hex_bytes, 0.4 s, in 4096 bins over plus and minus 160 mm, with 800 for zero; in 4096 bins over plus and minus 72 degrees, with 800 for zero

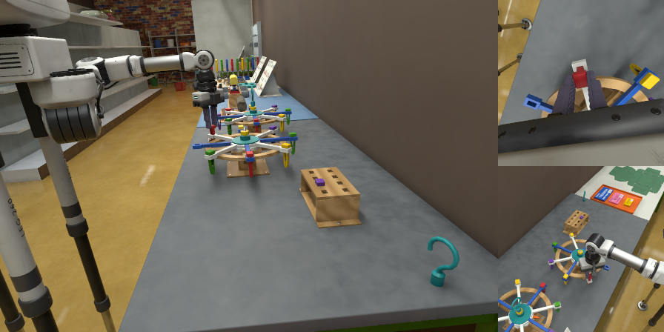R -152 262 1113, 0 100 0, 66 0 76, 19. Base. Camera 402, -2 36 93, 100 6 0

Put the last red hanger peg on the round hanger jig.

8007FE885800800800FFF800800800
